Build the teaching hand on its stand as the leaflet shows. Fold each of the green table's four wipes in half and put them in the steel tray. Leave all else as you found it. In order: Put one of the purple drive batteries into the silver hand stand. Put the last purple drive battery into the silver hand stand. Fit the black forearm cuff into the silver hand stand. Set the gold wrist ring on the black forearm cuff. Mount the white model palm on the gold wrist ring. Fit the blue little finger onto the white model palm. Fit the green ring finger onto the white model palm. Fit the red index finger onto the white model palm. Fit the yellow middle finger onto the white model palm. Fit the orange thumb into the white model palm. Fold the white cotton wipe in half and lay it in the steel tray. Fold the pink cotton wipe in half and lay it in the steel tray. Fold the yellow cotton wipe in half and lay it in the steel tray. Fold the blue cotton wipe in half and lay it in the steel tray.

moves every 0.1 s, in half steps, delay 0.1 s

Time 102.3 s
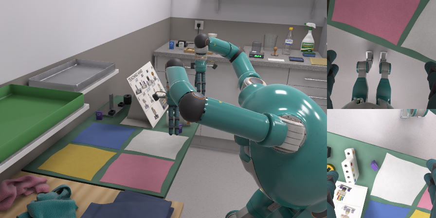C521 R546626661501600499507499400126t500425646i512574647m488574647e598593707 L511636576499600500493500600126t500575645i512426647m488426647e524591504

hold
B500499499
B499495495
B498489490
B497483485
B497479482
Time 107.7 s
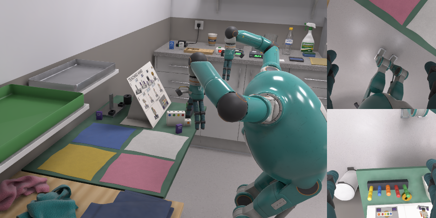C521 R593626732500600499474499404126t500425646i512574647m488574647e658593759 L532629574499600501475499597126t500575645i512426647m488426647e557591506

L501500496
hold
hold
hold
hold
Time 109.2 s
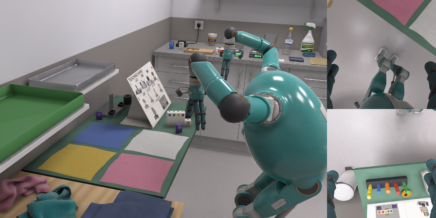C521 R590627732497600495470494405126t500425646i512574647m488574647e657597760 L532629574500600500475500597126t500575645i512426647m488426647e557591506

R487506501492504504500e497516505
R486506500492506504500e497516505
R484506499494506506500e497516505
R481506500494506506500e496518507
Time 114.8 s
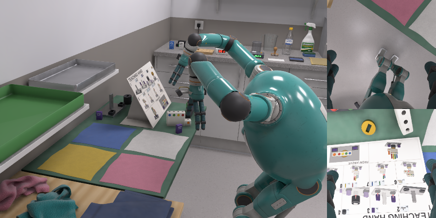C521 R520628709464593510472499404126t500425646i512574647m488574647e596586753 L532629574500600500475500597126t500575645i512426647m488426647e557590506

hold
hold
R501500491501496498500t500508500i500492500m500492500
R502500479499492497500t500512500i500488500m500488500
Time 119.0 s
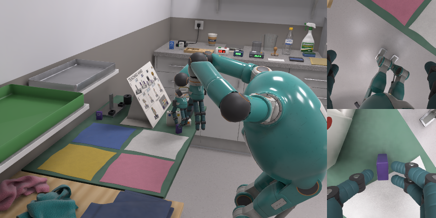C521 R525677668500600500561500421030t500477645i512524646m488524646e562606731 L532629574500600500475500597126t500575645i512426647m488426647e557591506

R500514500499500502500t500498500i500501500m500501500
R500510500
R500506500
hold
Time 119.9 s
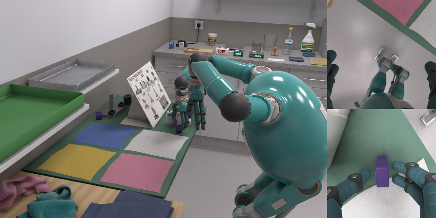C521 R524680668500600500561500421027t500478645i512522647m488522647e562608731 L532629574500600500475500597126t500575645i512426647m488426647e557591506

Rt500505500i500495500m500495500
Rt500505500i500495500m500495500
Rt500505500i500495500m500495500
Rt500505500i500495500m500495500
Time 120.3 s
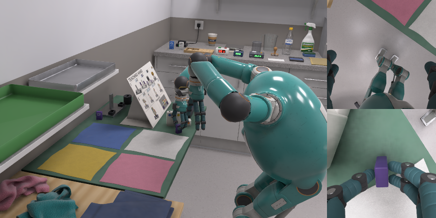C521 R524680668500600500561500421016t500483646i512516647m488516647e562608731 L532629574500600500475500597126t500575645i512426647m488426647e557591506

Rt500505498i500496498m500496498
Rt500516493i500488495m500488495
Rt500526486i500480491m500480491
Rt500528484i500478490m500478490
Ri500477489m500477489
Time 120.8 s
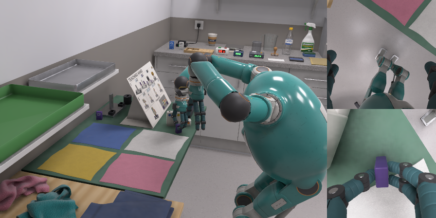C521 R524680668500600500561500421012t500486645i512515646m488515646e562608731 L532629574500600500475500597126t500575645i512426647m488426647e557591506

hold
hold
hold
R500494500e500498500 L500496500e499498497
R500482500e503498502 L500484500502500501500e498492499
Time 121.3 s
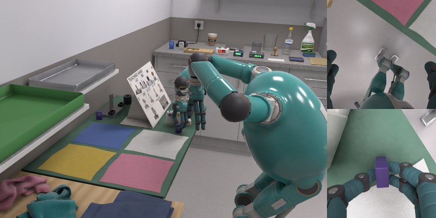C521 R525680668500600500561500421012t500486645i512515646m488515646e562608731 L532629574500600500475500597126t500575645i512426647m488426647e557591506

R498466499e506490502 L500468500e500478500
R498452499e507482500 L501454498501500503500e497470501
R499442502501500503500e510472499 L503444499e496464502
R499444502e511464498 L503446499e496462502
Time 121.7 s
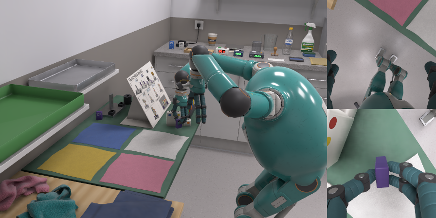C521 R524669668498600500561501421012t500486645i512515646m488515646e564603732 L533619573498600501475499597126t500575645i512426647m488426647e557585506

R500454500e511464495 L502454501e499462502
R500458500e512464493 L500460500e502462501
R500460500502500501500e513462492 L500460500499500502500e503462499
R500460500e514460490 L500460500e503464499
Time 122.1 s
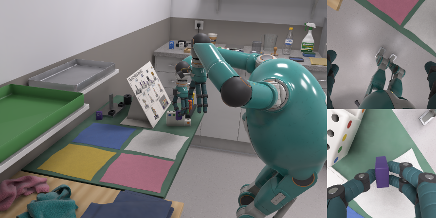C521 R524659668498600500561502421012t500486645i512515646m488515646e566595730 L533609573498600500475499597126t500575645i512426647m488426647e557576507

R500460500e517460489 L500460500502500501500e503466502
R502462501e519464489 L500462500e501472503
R503468499498500499500e522468485 L500468500500500500500e499476504
R503482499499500497500e522472481 L497480501499500497500e500480507
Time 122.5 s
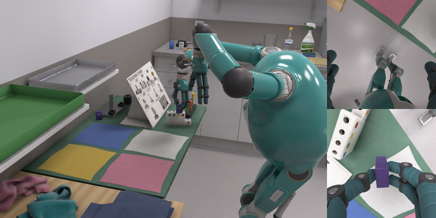C521 R524651668498600500561502421012t500486645i512515646m488515646e570587727 L533601573497600501475498597126t500575645i512426647m488426647e557570507

R503504499499500497500e515494484 L494498501498500496500e496496507
R503512499499500497500 L496508502e491510506
Le493510503
L500496500500500500500
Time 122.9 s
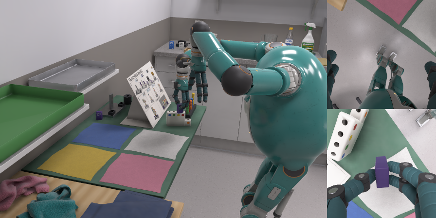C521 R525653668500600500561500421012t500486645i512515646m488515646e572587725 L532602574500600500475500597126t500575645i512426647m488426647e556571508

hold
R500496500
R498498503
R496492514500502500500
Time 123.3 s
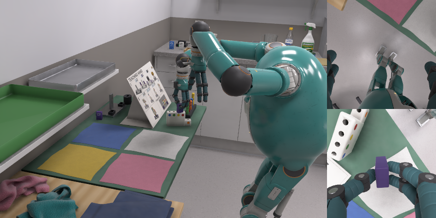C521 R525652668500600500561500421012t500486645i512515646m488515646e572586725 L532601574500600500474500597126t500575645i512426647m488426647e556570508

R496486531500506500500
R493476551500510500500e517474528
R492468571500514500500e526460536
R493458591500518500500e536452543
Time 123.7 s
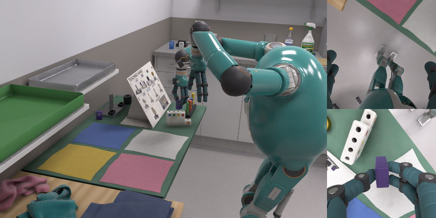C521 R523648678500600500556500417012t500486645i512515646m488515646e576582731 L532601574500600500474500597126t500575645i512426647m488426647e556570508

R496448608500522500500e547446548
R504440622500526500500e555442551
R511428632500530500500e565436550
R522418641500536500500e576432548
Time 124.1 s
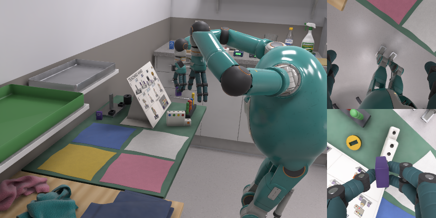C521 R524635704500600500539500408012t500486645i512515646m488515646e588569742 L532601574500600500475500597126t500575645i512426647m488426647e556570508

R537410648500540500500e586432544
R557410647501544498500e592438539
R570412642501546498500t500526486i500476489m500476489e596444532
R580418629500546500500e601448525
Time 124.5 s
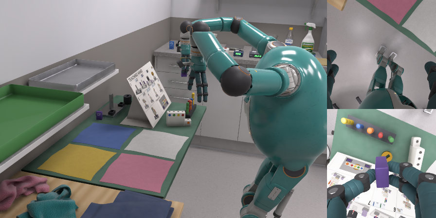C521 R535615736500600500507500400012t500486645i512515646m488515646e608555751 L532601574500600500474500597126t500575645i512426647m488426647e556570508

R588436613500544500500e597466523
R589450594501540498500e591480519 Le500498500
R583462574501534498500e581488512
R570478553501528498500e566498510
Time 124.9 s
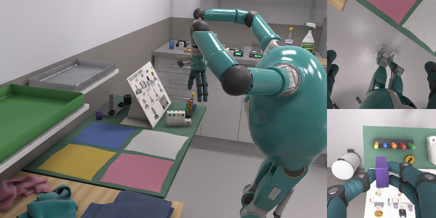C521 R553604757500600499477499403012t500486645i512515646m488515646e628550755 L532601574500600500475500597126t500575645i512426647m488426647e556570508

R556484539503520499500e553500506
R540494526501514498500
R525496514500510500500
R511500505
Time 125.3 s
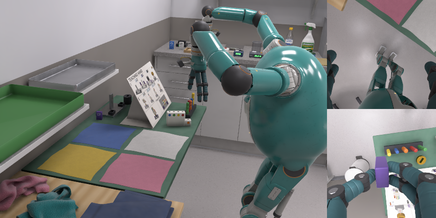C521 R563602763500600500465500406012t500486645i512515646m488515646e637551756 L532601574500600500474500597126t500575645i512426647m488426647e556570508

R502498501
hold
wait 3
B499497502
B498494504
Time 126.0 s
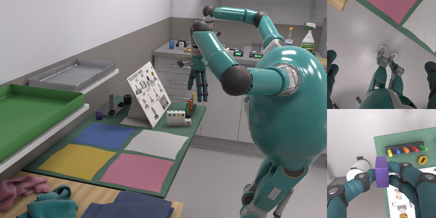C521 R563602764500600500465500406012t500486645i512515646m488515646e637551756 L532601574500600500474500597126t500575645i512426647m488426647e557570509

B498491506
B497489508
B497486510
B496483511
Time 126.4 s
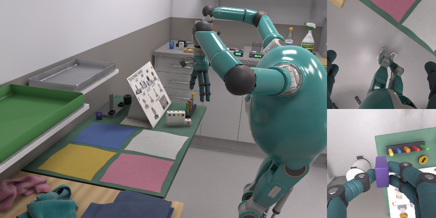C521 R562602766500600500467500406012t500486645i512515646m488515646e637551761 L536601575500600500472500596126t500575645i512426647m488426647e562570511

B495481513
B494479514
B494476516
B494474518
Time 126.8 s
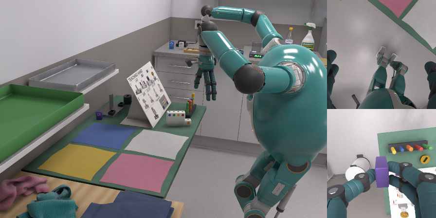C521 R561602771500600500470500404012t500486645i512515646m488515646e636551769 L542601579500600500469500595126t500575645i512426647m488426647e571570516

B494472519
B493470520
B492468521
B492467523
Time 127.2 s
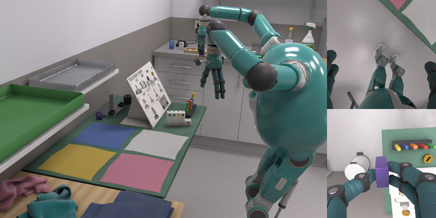C521 R558602777500600500476500403012t500486645i512515646m488515646e633551781 L551601585500600500463500593126t500575645i512426647m488426647e584570524

R502500501 B492465523
B491464524
B491462525
B491462526
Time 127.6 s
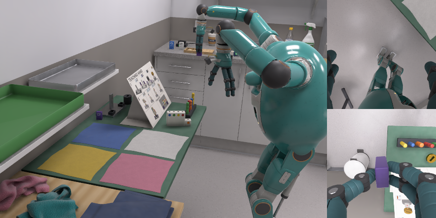C521 R555602785500600500483500401012t500486645i512515646m488515646e629551794 L561601593500600500456500590126t500575645i512426647m488426647e599570535

B491461527
B491461527
B491461526
B490460526
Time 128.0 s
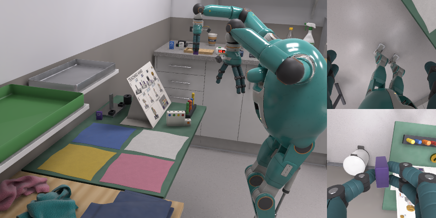C521 R550602794500600500491500400012t500486645i512515646m488515646e623551809 L572601603500600500449500586126t500575645i512426647m488426647e615570548

B490460527
Rt500525487 B491460527
B491460527
B491461526
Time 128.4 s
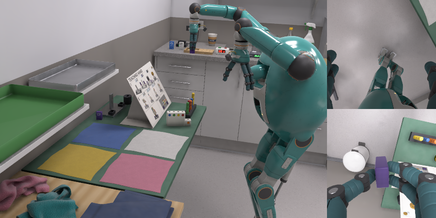C521 R545602803500600500500500400012t500486645i512515646m488515646e616551823 L582601614499600500442500582126t500575645i512426647m488426647e629570563

B491463525
B491464525
B491464525
B492465523
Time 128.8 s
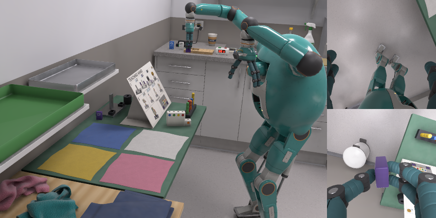C521 R539602810500600500507500400012t500486645i512515646m488515646e609551836 L591601624500600500436500577126t500575645i512426647m488426647e642570577

B492467522
B493469521
B493471520
B493473518
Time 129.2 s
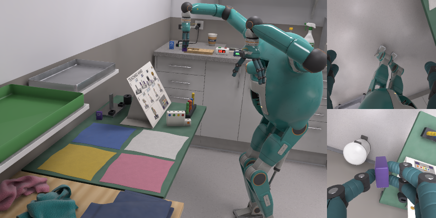C521 R534602816500600500514500401012t500486645i512515646m488515646e602551846 L598601635500600500431500573126t500575645i512426647m488426647e651570590

B494475517
B495477515
B495480514
B495482512
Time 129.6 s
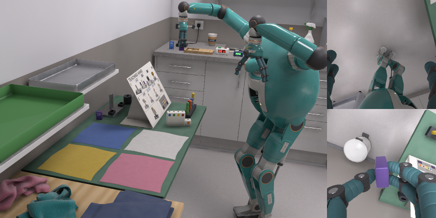C521 R529602821500600500519500402012t500486645i512515646m488515646e596551854 L603601643500600500428500569126t500575645i512426647m488426647e658570600

B496485510
B497487509
B497490507
B498493505
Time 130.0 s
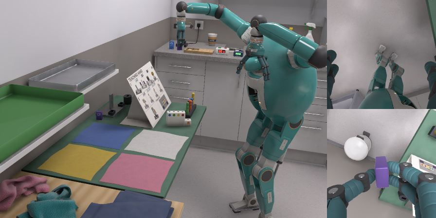C521 R527602823500600500522500402012t500486645i512515646m488515646e593551858 L605601647500600500426500567126t500575645i512426647m488426647e661570606

B499495503
hold
B499498502
B499496505
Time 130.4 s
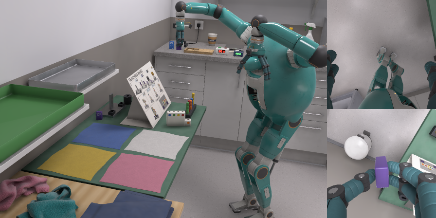C521 R526602824500600500523500403012t500486645i512515646m488515646e592551859 L606601649500600500425500566126t500575645i512426647m488426647e662570608

B498492509
B497489513
B496485517
B495482521
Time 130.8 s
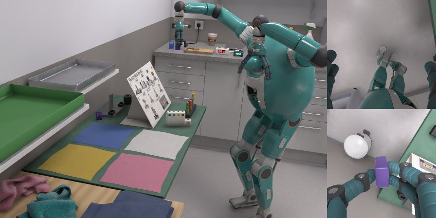C521 R523602823500600500526500403012t500486645i512515646m488515646e587551861 L609601651500600500423500564126t500575645i512426647m488426647e667570612

B494479524
B494476527
B494473530
B493471533
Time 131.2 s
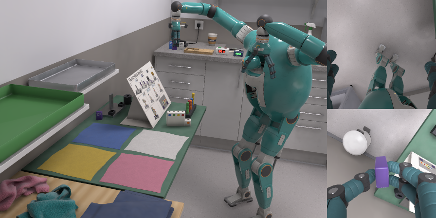C521 R517602822500600500533500406012t500486645i512515646m488515646e577551865 L616601657500600500418500558126t500575645i512426647m488426647e677570624

B492469536
B492467538
B492466540
B491464542
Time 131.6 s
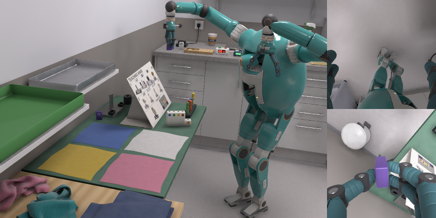C521 R508602819500600500543500410012t500486645i512515646m488515646e563551868 L625601666500600500412500548126t500575645i512426647m488426647e690570641

B491463543
B491461544
B491461545
B490461545
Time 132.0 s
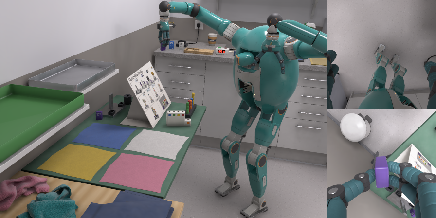C521 R498602815500600500555500416012t500486645i512515646m488515646e545551871 L634601679500600500407500536126t500575645i512426647m488426647e702570662

B490461545
B491461545
B491462545
B491463542
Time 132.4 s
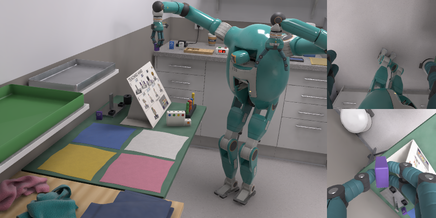C521 R488602809500600500566500425012t500486645i512515646m488515646e527551871 L641601693500600499403500523126t500575645i512426647m488426647e711570686

B491464541
B492466539
B492468538
B493470535
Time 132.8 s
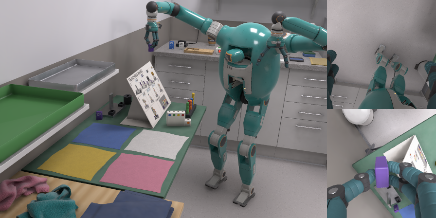C521 R480602803500600500575500434012t500486645i512515646m488515646e511551869 L646601706500600499401500511126t500575645i512426647m488426647e716570708

B493472532
B493474529
B494477526
B495480523
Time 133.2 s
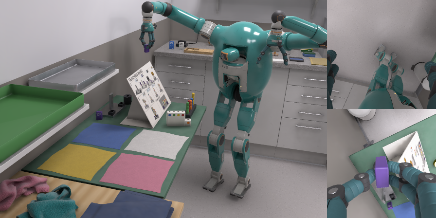C521 R474602797500600500581500441012t500486645i512515646m488515646e500551866 L649601717500600499400500501126t500575645i512426647m488426647e718570724

B496484520
B497487516
B497490511
B498493508
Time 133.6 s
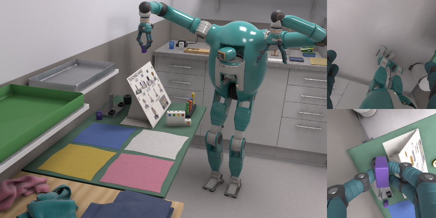C521 R471602793500600500584500446012t500486645i512515646m488515646e493551864 L650601723500600499400500495126t500575645i512426647m488426647e719570733

hold
hold
hold
hold
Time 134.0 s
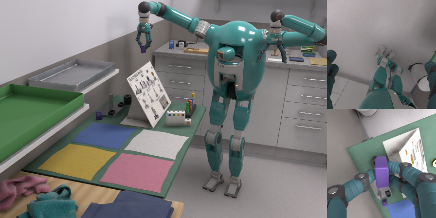C521 R470602792500600500585500447012t500486645i512515646m488515646e493551864 L650601724500600500400500494126t500575645i512426647m488426647e719570734

hold
hold
hold
hold
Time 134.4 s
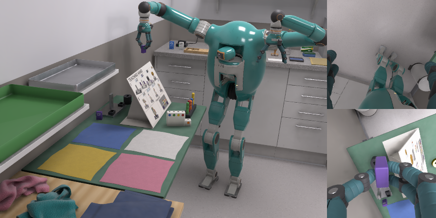C521 R470602792500600500585500447012t500486645i512515646m488515646e493551864 L650601724500600500400500494126t500575645i512426647m488426647e719570734

B501499501
B506496508
B514489521
B523482536
B531476547
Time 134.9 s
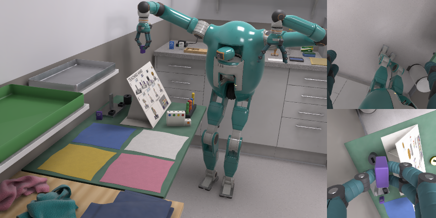C521 R468601781499600499588500452012t500486645i512515646m488515646e485551853 L651601723500600499401500488126t500575645i512426647m488426647e719570737

B538472556
Rt500525488i500476488m500476488 B541470560
B541470561
B539472558
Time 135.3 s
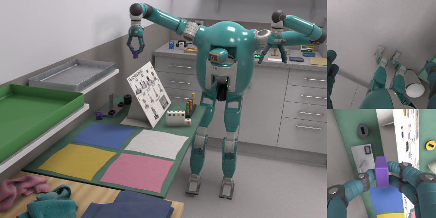C521 R460602744500600500595500468012t500485645i512514646m488514646e465551818 L651601719500600499404500471126t500575645i512426647m488426647e715570746

B534475551
B527480540
B519486529
B510493516
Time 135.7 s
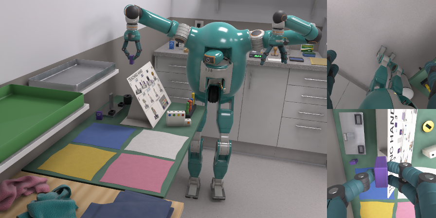C521 R459602716500600500598500480012t500485645i512514646m488514646e455551790 L651601716500600500409500459126t500575645i512426647m488426647e712570751

hold
hold
hold
hold
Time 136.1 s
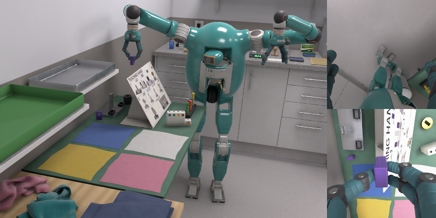C521 R460602715500600500598500481012t500485645i512514646m488514646e454551789 L652600717500600499409500458126t500575645i512426647m488426647e712570751

hold
hold
hold
R499500502
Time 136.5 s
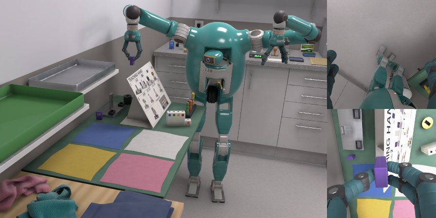C521 R460602715500600500598500481012t500485645i512514646m488514646e454551789 L652601717500600500409500458126t500575645i512426647m488426647e712570751

R488500504
R472502506
R457502510500502500500
R445506514
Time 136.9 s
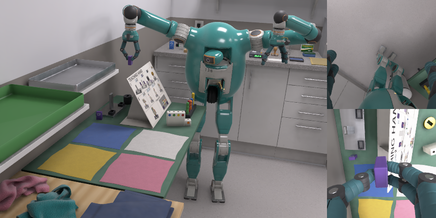C521 R454602716500600500598500481012t500485645i512514646m488514646e454552791 L652601717500600500409500458126t500575645i512426647m488426647e712570751

R439510517
R437514516500502500500
R443518510t500526486i500477489m500477489
R451524506502504501500
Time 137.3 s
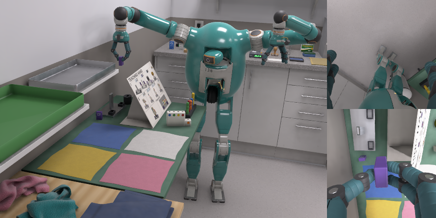C521 R441605719500600500598500480012t500485645i512514646m488514646e452555793 L652601717500600500409500458126t500575645i512426647m488426647e712570751

R457538503502506501500
R463552502500506500500
R468566501499506502500
R476572501499506502500
